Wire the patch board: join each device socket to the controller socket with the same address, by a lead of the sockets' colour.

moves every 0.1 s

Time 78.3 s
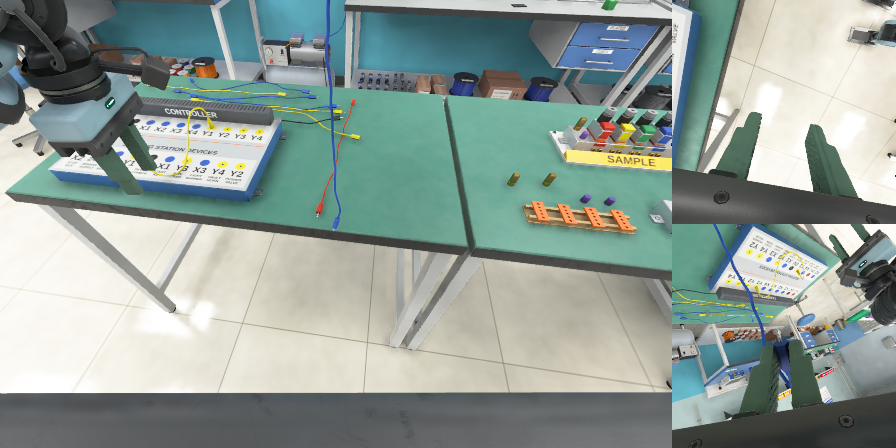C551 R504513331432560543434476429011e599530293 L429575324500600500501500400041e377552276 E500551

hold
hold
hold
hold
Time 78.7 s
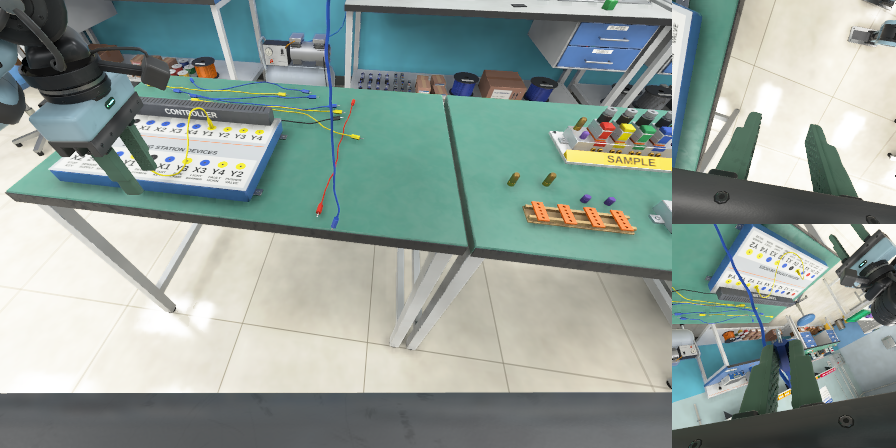C551 R504513331432560543434476429011e599530293 L429575324500600500501500400041e377552276 E500551

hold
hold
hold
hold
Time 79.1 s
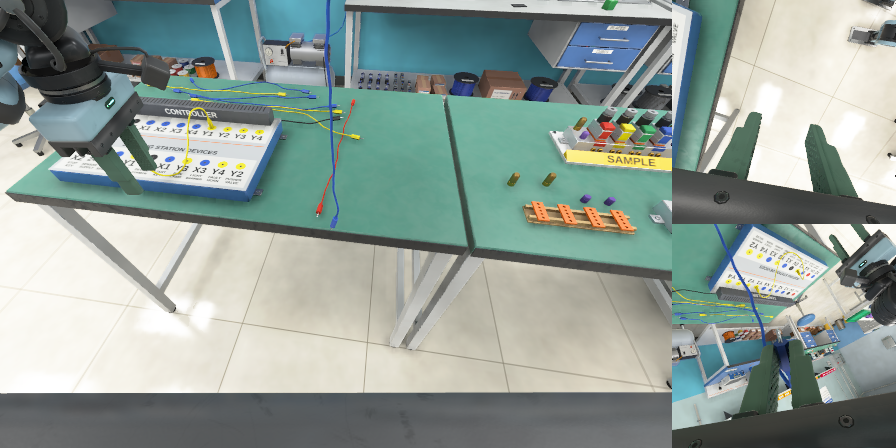C551 R504513331432560543434476429011e599530293 L429575324500600500501500400041e377552276 E500551

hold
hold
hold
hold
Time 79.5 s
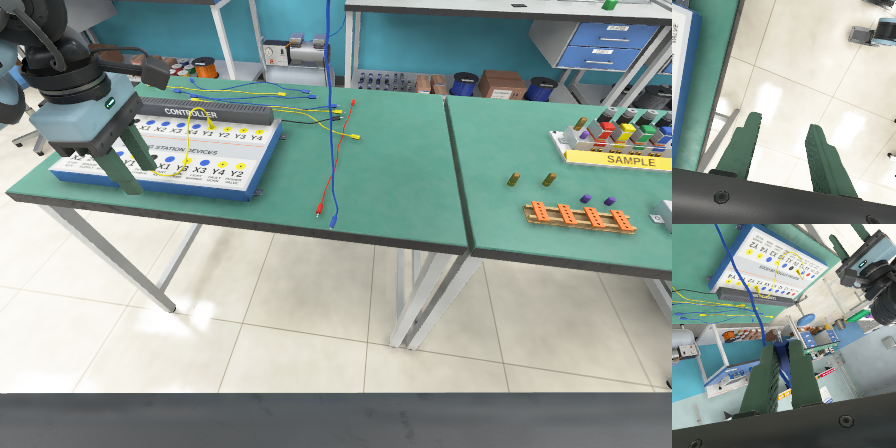C551 R504513331432560543434476429011e599530293 L429575324500600500501500400041e377552276 E500551

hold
B502501498
B509503493
B519506487
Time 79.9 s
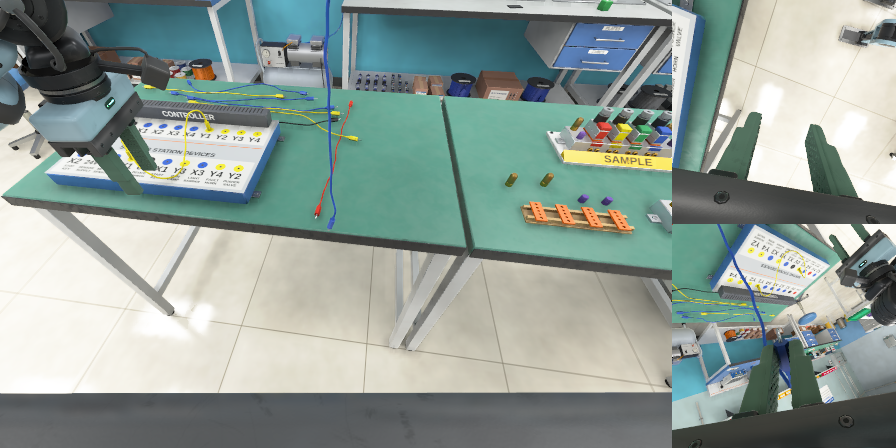C550 R504513331432559543434476429011e599530294 L429575324500600501501501400041e377553275 E500551

B530509480
B539512474
B546513469
B553515464
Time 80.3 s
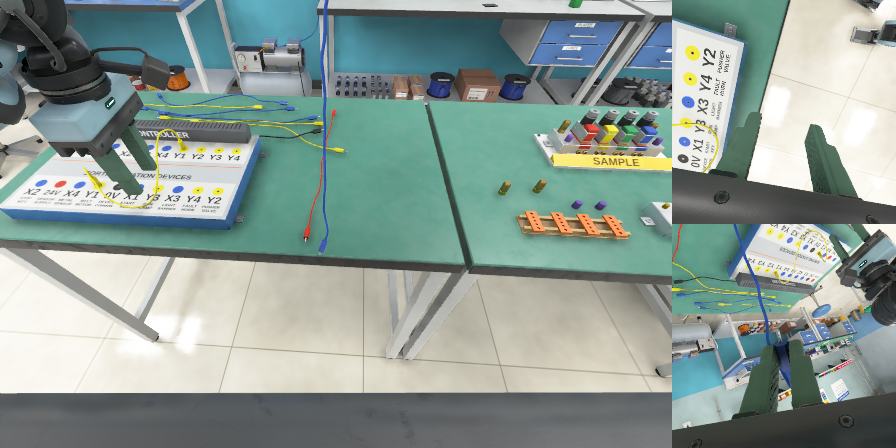C551 R504513331432559543434476429011e599530292 L429575324500600501501501400041e378553272 E500551

B558516461
B562517458
B564518456
B565518456
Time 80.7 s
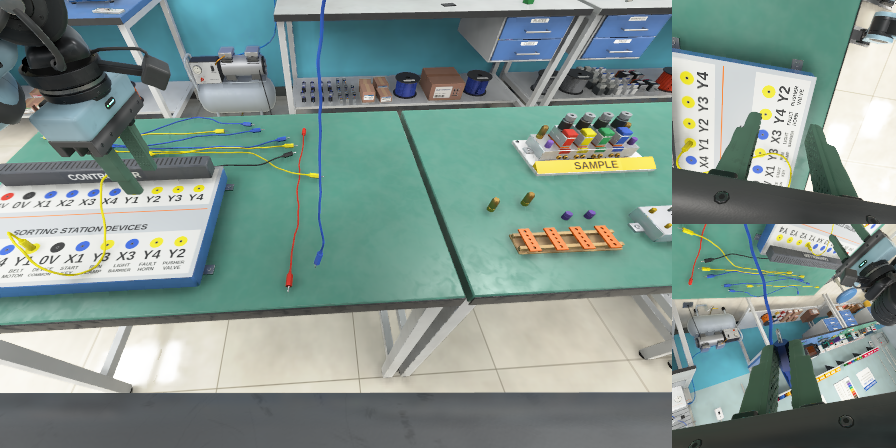C551 R504513331432560543434476429011e599530291 L429576324500600500501500400041e378552270 E500551

B565518457
B563517458
B559516460
B554515463
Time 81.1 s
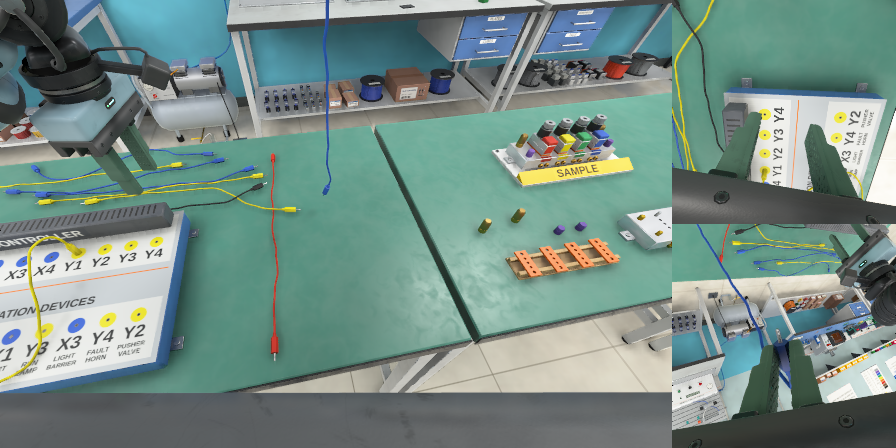C551 R504513331432560543434475429011e599530291 L429576324500600500501500400041e378552271 E500551

B546513468
B540512472
B531510478
B522507485
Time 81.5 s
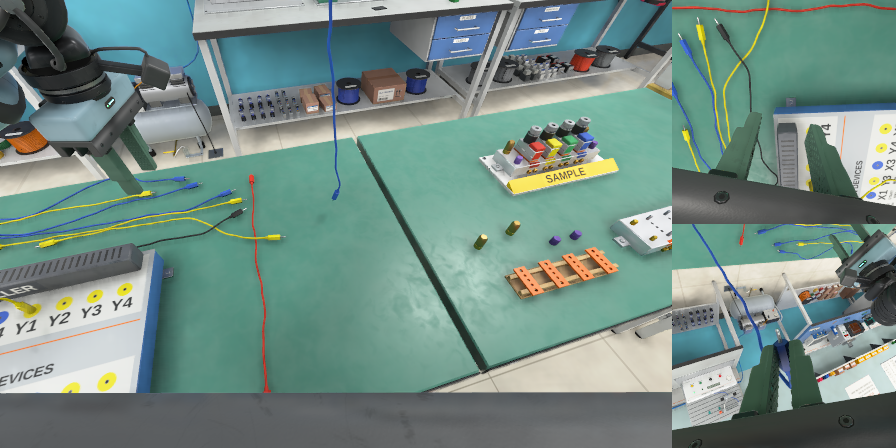C551 R504513331432560543434475429011e599530292 L429576324500600500501500400041e378552273 E500551

B512503492
hold
hold
hold
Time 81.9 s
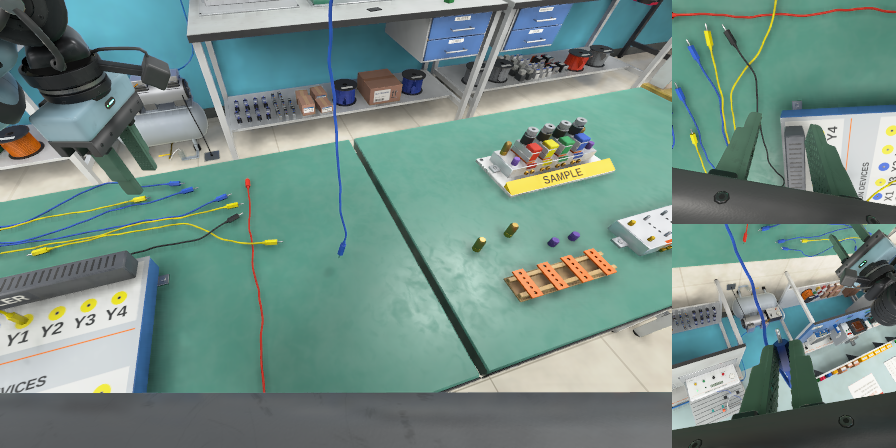C551 R504513331432559543434476429011e599530294 L429575324500600500501500400041e377552276 E500551

hold
hold
hold
hold
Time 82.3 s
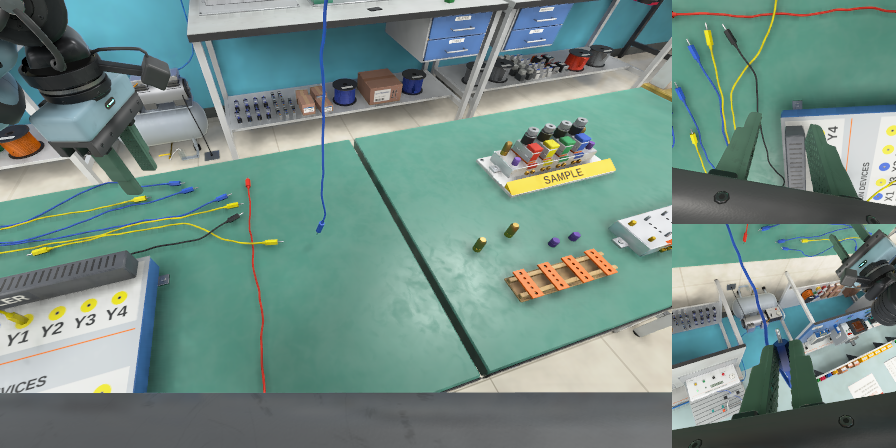C551 R504513331432560543434476429011e599530293 L429575324500600500501500400041e377552276 E500551

hold
hold
hold
hold
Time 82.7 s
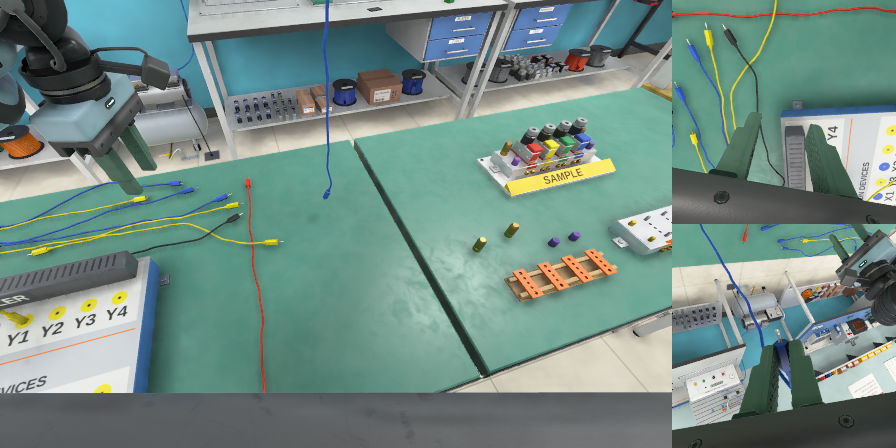C551 R504513331432560543434476429011e599530293 L429575324500600500501500400041e377552276 E500551

hold
R496500506501501500500
R492501513502502500500
R486502521502504501500
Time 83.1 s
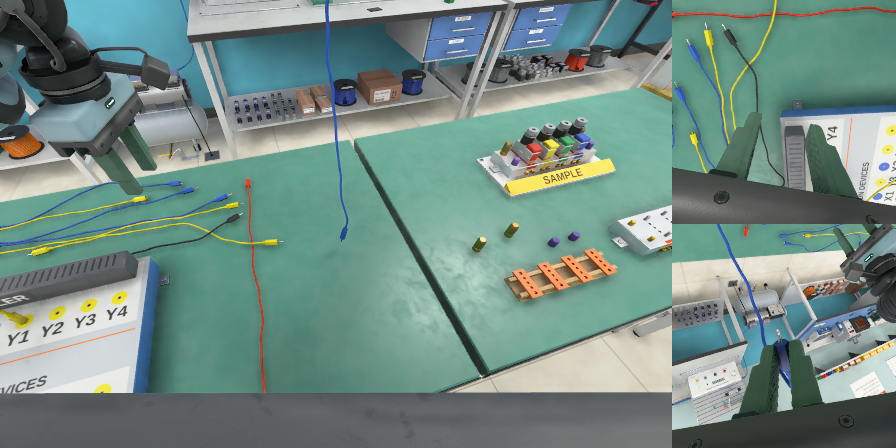C551 R501513334433559545433477430011e597530294 L429575324500600500501500400041e377552276 E500551

R483503527503505501500
R481503530504506501500
R481502529504506501500
R481502529504506501500
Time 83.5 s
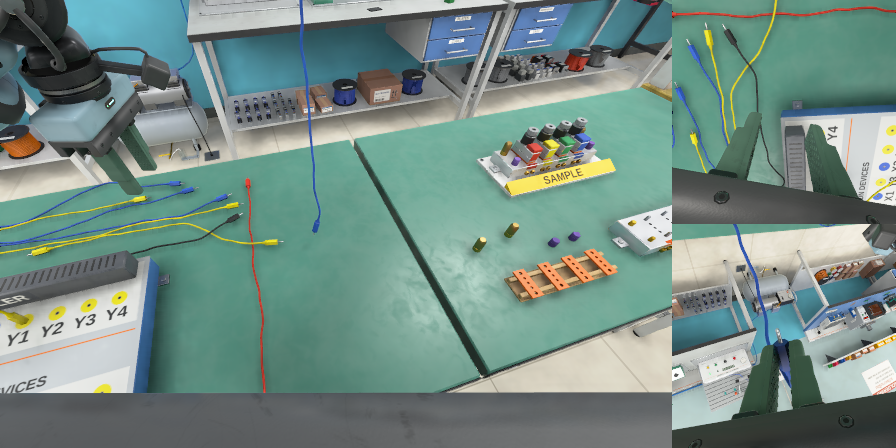C551 R493514347436555553427479435011e589529297 L429575324500600500501500400041e377552276 E500551

R481502529504506501500
R481502529504505502500
R482503529504505502500
R482503530504506501500
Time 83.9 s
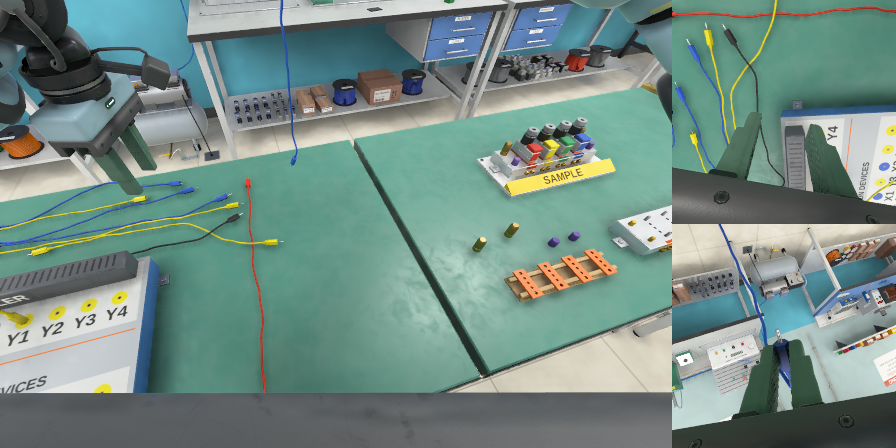C551 R484516360440551561423481440011e579529300 L429575324500600500501500400041e377552276 E500551

R482503529504506501500
R481505528504506501500
R483510526503505500500
R489520517500504498500
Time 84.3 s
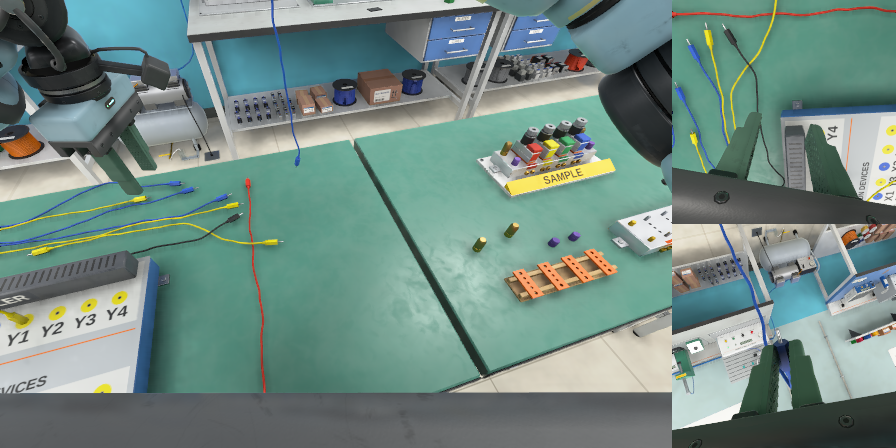C551 R477518370444548568418483445011e568529301 L429575324500600500501500400041e377552276 E500551

R497530504497502496500
R506536489494499495500
R513538478492497494500
R516537473491496494500
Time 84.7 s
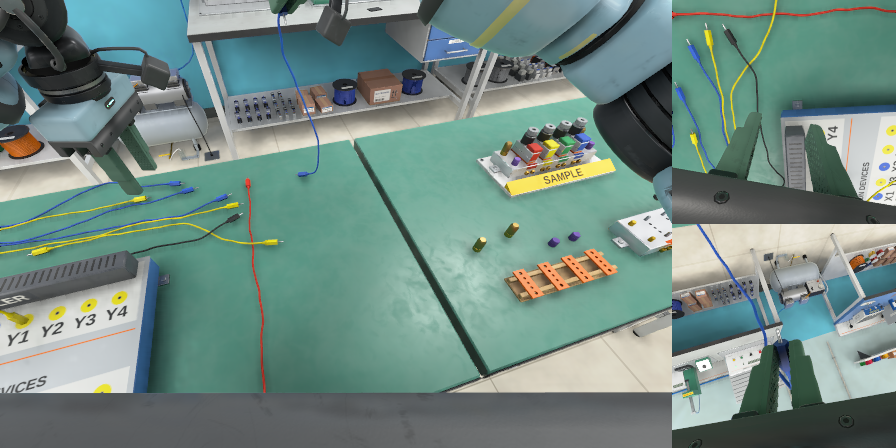C551 R480535366448558562418485446011e571534302 L429575324500600500501500400041e377552276 E500551

R516536472491496493500
R516537472491496493500
R517537471491496494500
R517536471490496494500
